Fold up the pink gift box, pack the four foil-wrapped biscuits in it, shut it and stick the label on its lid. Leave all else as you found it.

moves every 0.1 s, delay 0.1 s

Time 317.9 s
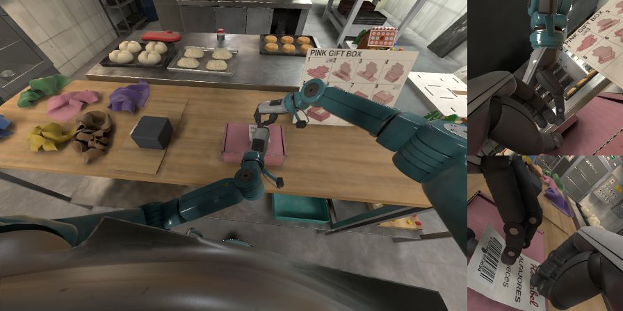C556 R528614360484598508411482542000t510545620i522546624m503552626e589557286 L525610341515570570485571431018t515470624i521437625m504437625e445609269

R500508500 L500503500
R501509500 L500502500
Rm500500501
Rt500499500
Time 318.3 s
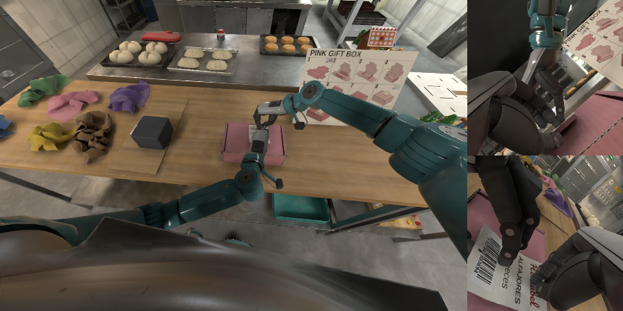C556 R527615360484598508411482542000t510543621i521548625m503550624e588558286 L525612341515570570485571431018t515469624i521437625m504437625e445609269

R502505499i499500500 Lt501501500
R502500499m500501502
R501496496t500499500
R500493492i500499500e510491498
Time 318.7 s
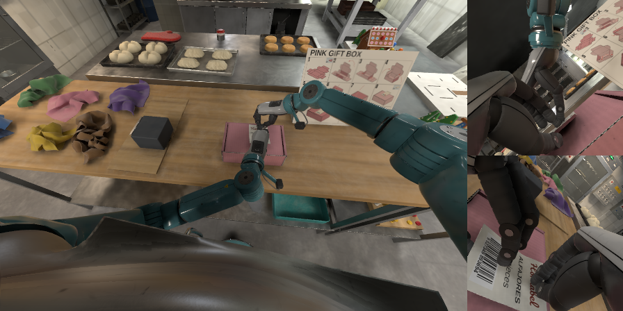C556 R527615360484598508411482542000t510542620i521548625m503551626e589558286 L525612340515570570485571431019t515470624i521437625m504437625e445609269

R499494489t500499500
R500498487m500499499 Lt500499500
R500505490
R500509495
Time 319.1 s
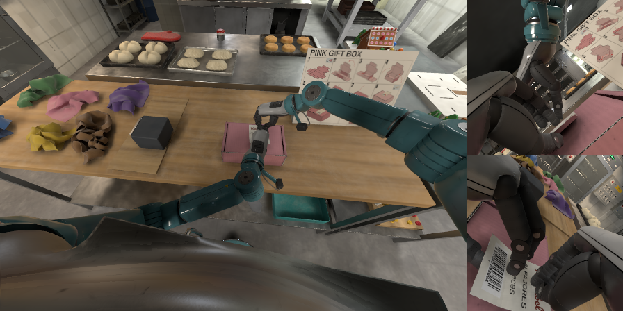C556 R527613356484598508411482542000t510541620i521547624m503551626e593555285 L525612340515570570485571431019t515470624i521437625m504437625e445609269

R499510498
R499509500
R500509499t500501500 Lt501500500
R501509499
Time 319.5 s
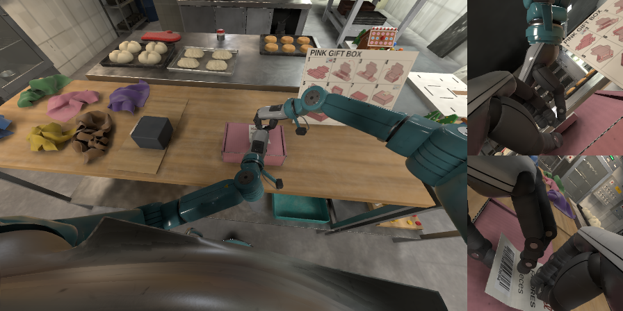C556 R527615355484598508411482542000t510541620i521546624m503550625e594557284 L525612341515570570485571431018t515470624i521437625m504437625e445609269

hold
Rt502507498i500498499m500499500
Rt504518494i499491495m501495498
Rt506527488i498485491m501491496 Lt499500500
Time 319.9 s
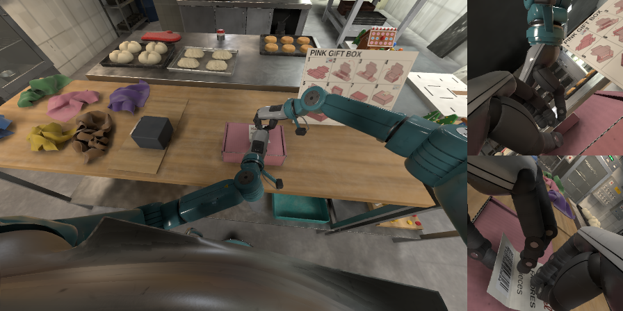C556 R527615355484598509411481542000t510541621i521546624m503549624e594557284 L525612341515570570485571431018t516470624i521437625m504437625e445609269

hold
Rt506524489
Ri499491494 L500501500e499499503
Rt507523490 L500501498
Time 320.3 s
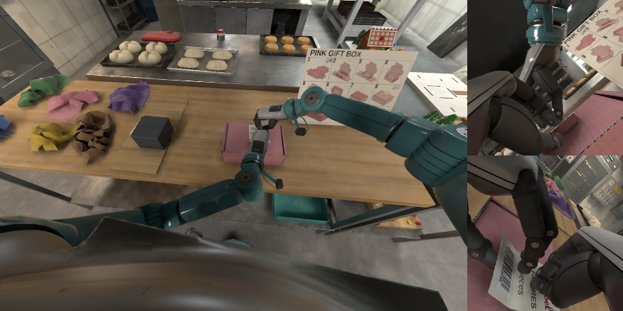C556 R527615355484598509411481542000t511547620i520541621m502549624e594557284 L525612341515570570485571431018t515470624i521437625m504437625e445609269

Rm503491496 L500500496
Ri499489494 L500500494
Rt506518491i500491496m503492497 L499500493
Rt504511495i500496498m501494498 L499501492
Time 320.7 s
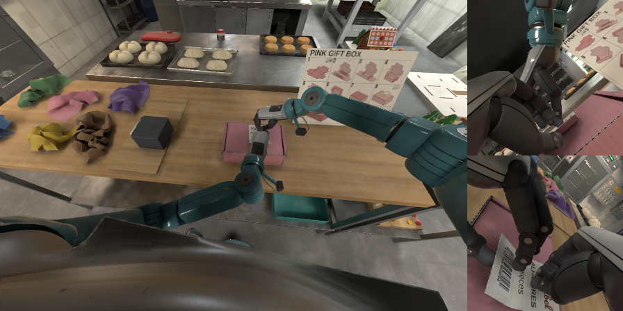C556 R527615355484598509411481542000t511548621i520543622m503551625e594557284 L525612339515570570485571431018t515470624i521437625m504437625e444609269

Rt503503498i502500500m500497499 L499501491
Rt503495501i503505503m500500501 L499500491
Rt503495501i502505503 L499500490
L499500489
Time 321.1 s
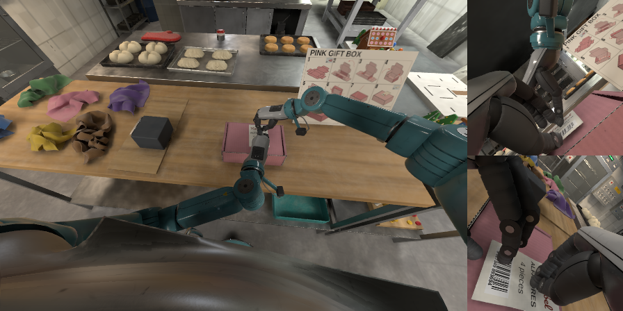C556 R527615355484598509411482542000t511546621i521544623m503551624e594557284 L525611334515570570485571431018t515470624i521437625m504437625e443610267

Ri502505502 L499499490
Ri502505502m499501502 L499499491
hold
Rt501497500m499502502 L500499499
